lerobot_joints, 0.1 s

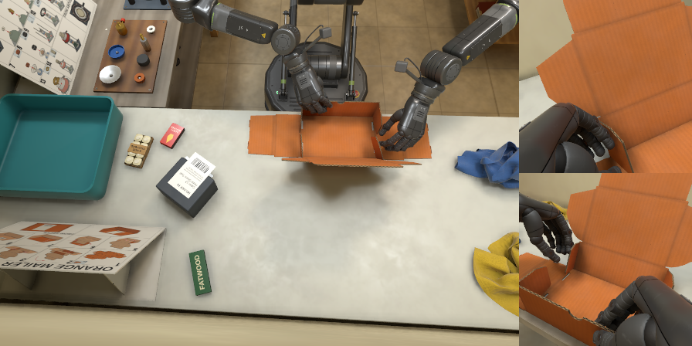R joints 93 45 -92 116 48 -46 90, 519 -32 825, -2 52 -85, 99 13 6, 0, tips 16 40 124, 22 52 126, 4 52 125, -12 49 121, -28 49 110. L joints 105 44 -104 95 67 -37 71, 629 123 830, 4 -42 -90, -100 3 -6, 20, tips 15 -29 125, 21 -65 125, 4 -64 125, -12 -65 121, -28 -67 109. Torso joints 169. Base. Camera 1103 -159 1709, -37 -6 -93, -6 100 -4
{"right_j1.pos": 93.1, "right_j2.pos": 44.6, "right_j3.pos": -92.3, "right_j4.pos": 116.1, "right_j5.pos": 47.8, "right_j6.pos": -46.0, "right_j7.pos": 89.7, "right_grip.pos": 0, "right_thumb_x.pos": 15.7, "right_thumb_y.pos": 40.4, "right_thumb_z.pos": 123.8, "right_index_x.pos": 21.8, "right_index_y.pos": 52.3, "right_index_z.pos": 126.3, "right_middle_x.pos": 4.2, "right_middle_y.pos": 51.6, "right_middle_z.pos": 124.8, "right_ring_x.pos": -12.4, "right_ring_y.pos": 49.1, "right_ring_z.pos": 121.2, "right_little_x.pos": -27.5, "right_little_y.pos": 49.3, "right_little_z.pos": 109.6, "left_j1.pos": 105.1, "left_j2.pos": 44.1, "left_j3.pos": -104.1, "left_j4.pos": 94.8, "left_j5.pos": 66.9, "left_j6.pos": -36.9, "left_j7.pos": 70.9, "left_grip.pos": 21, "left_thumb_x.pos": 15.5, "left_thumb_y.pos": -29.2, "left_thumb_z.pos": 124.6, "left_index_x.pos": 21.2, "left_index_y.pos": -64.6, "left_index_z.pos": 125.4, "left_middle_x.pos": 3.8, "left_middle_y.pos": -64.2, "left_middle_z.pos": 125.0, "left_ring_x.pos": -12.3, "left_ring_y.pos": -64.8, "left_ring_z.pos": 121.1, "left_little_x.pos": -27.8, "left_little_y.pos": -66.6, "left_little_z.pos": 109.4, "t1.pos": 168.8, "forward.pos": 0.0, "left.pos": 0.0, "turn_left.pos": 0.0}

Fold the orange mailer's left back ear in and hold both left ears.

{"right_j1.pos": 92.6, "right_j2.pos": 44.2, "right_j3.pos": -92.7, "right_j4.pos": 115.6, "right_j5.pos": 47.5, "right_j6.pos": -46.1, "right_j7.pos": 89.8, "right_grip.pos": 0, "right_thumb_x.pos": 16.8, "right_thumb_y.pos": 77.4, "right_thumb_z.pos": 102.8, "right_index_x.pos": 17.9, "right_index_y.pos": 25.3, "right_index_z.pos": 112.3, "right_middle_x.pos": 4.4, "right_middle_y.pos": 47.5, "right_middle_z.pos": 123.2, "right_ring_x.pos": -11.1, "right_ring_y.pos": 42.1, "right_ring_z.pos": 117.7, "right_little_x.pos": -27.4, "right_little_y.pos": 49.2, "right_little_z.pos": 109.6, "left_j1.pos": 102.6, "left_j2.pos": 34.9, "left_j3.pos": -103.8, "left_j4.pos": 96.5, "left_j5.pos": 40.9, "left_j6.pos": -49.7, "left_j7.pos": 92.4, "left_grip.pos": 21, "left_thumb_x.pos": 15.4, "left_thumb_y.pos": -28.6, "left_thumb_z.pos": 124.5, "left_index_x.pos": 20.2, "left_index_y.pos": -63.3, "left_index_z.pos": 125.6, "left_middle_x.pos": 3.8, "left_middle_y.pos": -64.2, "left_middle_z.pos": 125.0, "left_ring_x.pos": -12.3, "left_ring_y.pos": -64.8, "left_ring_z.pos": 121.1, "left_little_x.pos": -27.9, "left_little_y.pos": -66.8, "left_little_z.pos": 109.4, "t1.pos": 168.2, "forward.pos": 0.0, "left.pos": 0.0, "turn_left.pos": 0.0}
